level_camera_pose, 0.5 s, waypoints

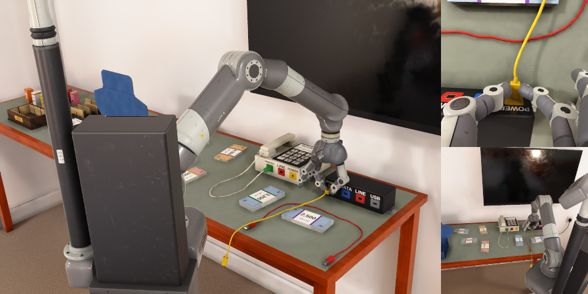R 314 856 1603, -1 100 1, -73 -1 69, 8, tips 0 -16 175, 30 95 177, 0 16 177, -30 95 177. Base. Camera 905, -2 40 92, 100 5 0
R579714651499600501427499569008t500500500i500500500m500500500r500500500 B500500500

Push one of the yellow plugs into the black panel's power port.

R581714653500600501427499568000t500531482m500452468
